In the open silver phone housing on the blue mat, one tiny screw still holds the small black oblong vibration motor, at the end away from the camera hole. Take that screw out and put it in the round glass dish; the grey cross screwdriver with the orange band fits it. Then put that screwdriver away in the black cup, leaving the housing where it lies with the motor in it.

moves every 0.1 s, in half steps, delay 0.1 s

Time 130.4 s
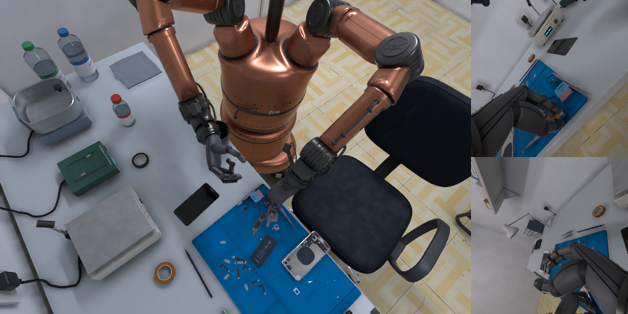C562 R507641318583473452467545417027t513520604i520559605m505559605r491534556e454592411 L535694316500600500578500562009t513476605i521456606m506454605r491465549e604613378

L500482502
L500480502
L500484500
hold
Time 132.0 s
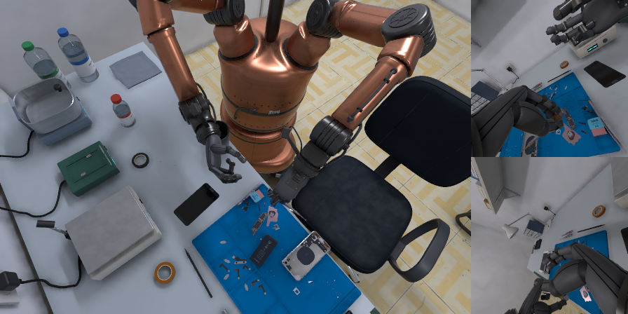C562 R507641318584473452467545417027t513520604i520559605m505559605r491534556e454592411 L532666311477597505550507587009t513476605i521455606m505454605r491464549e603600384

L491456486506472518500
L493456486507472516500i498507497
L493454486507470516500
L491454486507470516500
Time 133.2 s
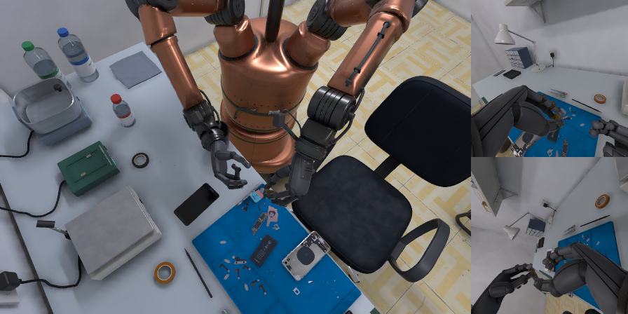C562 R510641313580463453474550417027t513520604i520559605m505559605r491534556e455596408 L525637301442581492484498599009t513476605i521455606m505454605r491464549e589584393

R534496467503498476500 L490456488507470516500
R536490469502500482500 L490460490507472516500
R535482471503500488500 L494474492504484509500
R534480475501500494500 L498492498
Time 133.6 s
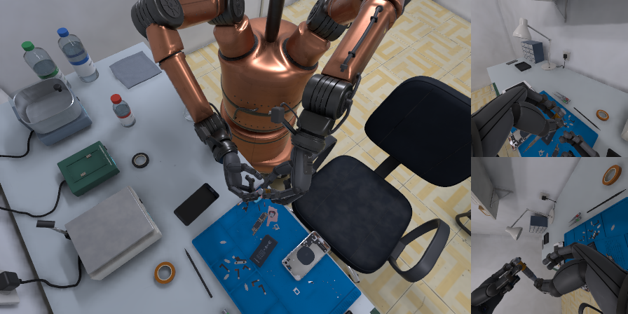C562 R517640306573451453484555418027t513520604i520559605m505559605r491534556e458604401 L522628298435574483465491593009t513476605i521455606m505454605r491464549e583581395

R522486484
hold
hold
hold
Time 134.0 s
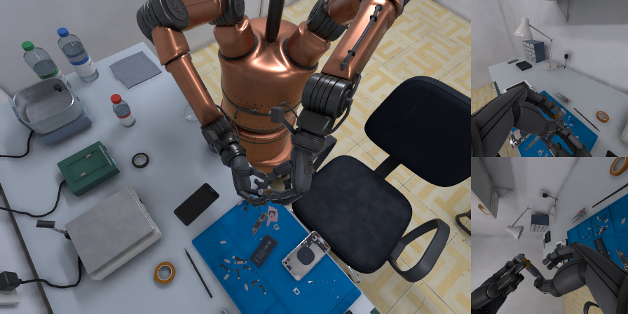C562 R521637303573450453485555418027t513520604i520559605m505559605r491534556e461604399 L522628298435574483464490593009t513476605i521455606m505454605r491464549e583581395

hold
R507492495498500502500t500501500i500499500
R513486489497502503500t500506499i500497499m500498499r500500499
R516484485495502503500t500501500i500499500m501500500
R514484485495502503500t501507498i500496499m500497499r500500499
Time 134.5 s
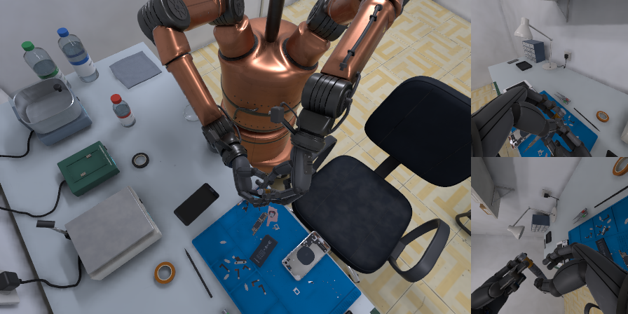C562 R522636302573450453484554418025t513521604i520557605m505559605r491534556e462604398 L522628298435574483464490593009t513476605i521455606m505454605r491464549e583581395

R508490492t500499500i500501500m500501500
Rt500505499i500498500m500498500
Rt501509498i499496499m500496499r500500498
Rt501512497i499494499m500494499
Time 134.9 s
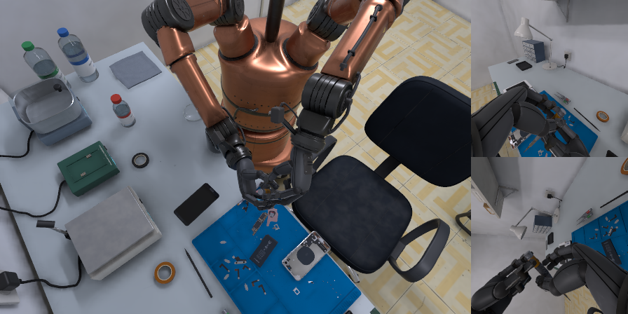C562 R524634300573450454483552417020t513524603i520556605m505558604r491534555e464604397 L522628298435574483464490593009t513476605i521455606m505454605r491464549e583581395

Rt500494502i500503501m500501501r500500501
Ri501505501
hold
hold
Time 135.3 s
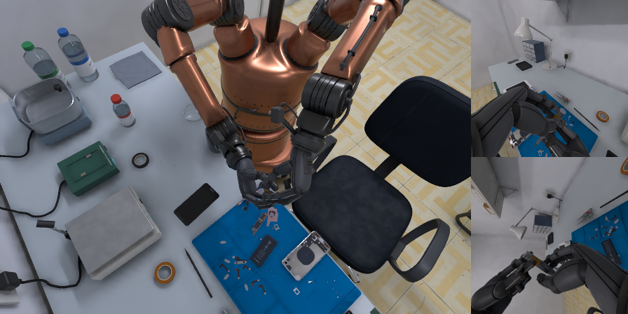C562 R524634300573450454483552417018t513525604i520556605m505556605r491534555e464604397 L522628298435574483464490593008t513475605i521455606m505455605r491464549e583581395

Rt500506500i500496500m500495500
hold
Rt500507499i500496500m500495500
Rt500506500i500495500m500495500
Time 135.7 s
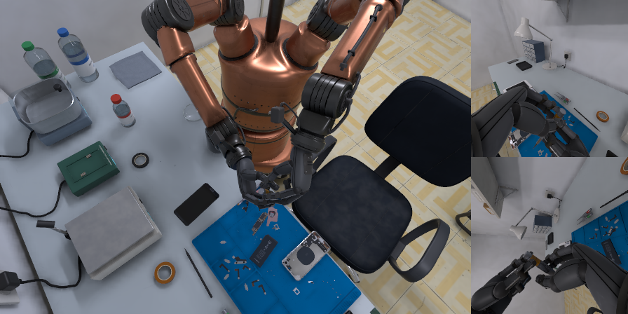C562 R524634300573450454483552417013t513527605i520553605m506552605r491534555e464604397 L522628298435574483464490593008t513475605i521455606m505455605r491464549e583581395

Rm500495500
Rt499504500i500495500m500495500
Rt499505500i500495500m500495500
Rt500505500i500495500m500495500 Lt501490497m500502499
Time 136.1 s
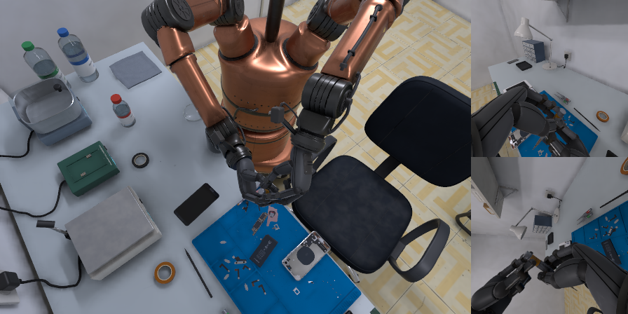C562 R524634300573450454483552417003t513532605i520549605m506547605r491534555e464604397 L522628298435574483464490593008t513475605i521455606m505455605r491464549e583581395

Rt500503499i499499499m500499499
Rt501502498i499499499r500500499
R500498500r500500498
Rt501503499i500496499m500498500
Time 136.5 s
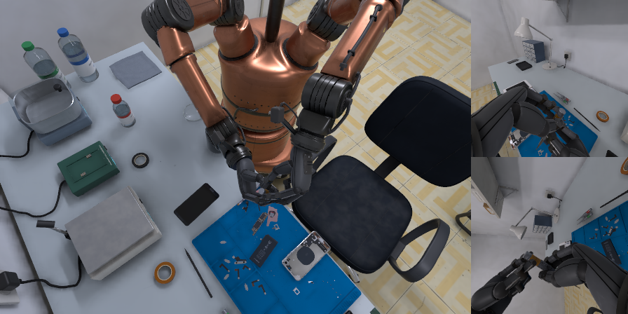C562 R524634300573450454483552417000t513535604i520548605m506545605r491534555e464604397 L522628298435574483464490593008t513476605i521455606m505455604r491464549e583581395

Rr500500498
Rt500501500i500499500m500499500r500500499
Rt500499500i499501500m500501500r500500501
Rt500497500i500503500m500504500
Rt500495500i500505500m500506500
